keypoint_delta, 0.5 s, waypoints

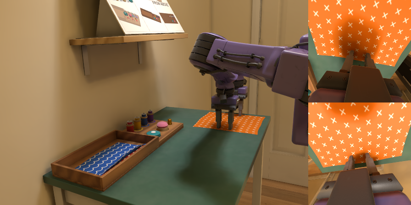R 356 360 1156, 0 100 0, -87 0 49, 36. L 264 360 989, 0 100 0, 87 0 -49, 36. Base. Camera 373, -1 24 97, 100 5 0

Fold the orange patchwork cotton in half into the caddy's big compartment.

R500503500496500503504500498 L500502500496500503504500498 B500500500
